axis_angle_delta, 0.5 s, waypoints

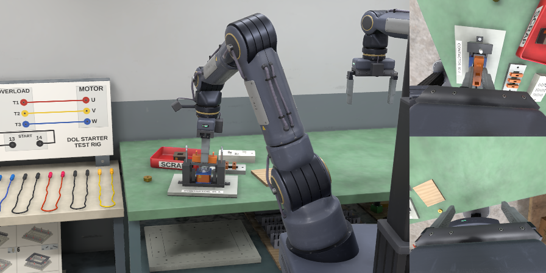R 450 -76 238, 0 0 -100, 0 -100 0, 110. L 364 412 93, 1 5 -100, 100 -10 0, 19. Base. Camera -1059 454 577, 96 -3 -29, -3 -100 0

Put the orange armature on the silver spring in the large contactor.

right position: 0.0 0.0 0.0; rotation: 0.66 -0.75 0.00 0.1
left position: 0.0 0.1 -0.4; rotation: -0.99 0.16 0.00 3.0; gripper: 1.4
base: 0.0 0.0 0.0
